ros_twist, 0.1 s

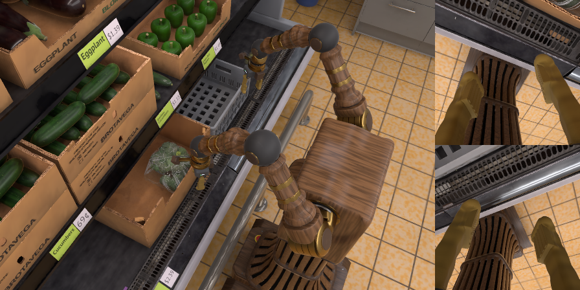R 471 -356 282, 6 3 -100, -63 -78 -6, 55. L 459 129 262, 6 -3 -100, 63 -77 6, 55. Camera 112 780 1493, 23 -54 -81, -89 -45 4

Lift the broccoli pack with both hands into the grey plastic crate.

right_twist: {linear: {x: 0.042, y: 0.021, z: -0.073}, angular: {x: 0.07, y: -0.07, z: -1.28}}
right_gripper: {position: 0.055}
left_twist: {linear: {x: 0.074, y: 0.054, z: -0.037}, angular: {x: -0.02, y: -0.09, z: 1.30}}
left_gripper: {position: 0.055}
